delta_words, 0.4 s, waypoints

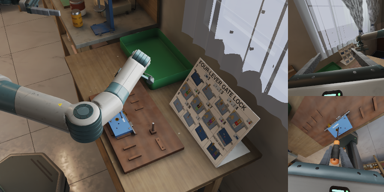R -137 909 871, -45 88 15, -33 -1 -94, 33. L -358 612 1144, 99 7 -14, -15 12 -98, 128. Base. Camera 1125, 0 72 69, 100 0 0

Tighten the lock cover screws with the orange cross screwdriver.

R left 26 down 8 near 11 tipaway 4 ccw 8 tipleft 12 close 33 L away 1 tipaway 0 B500500500
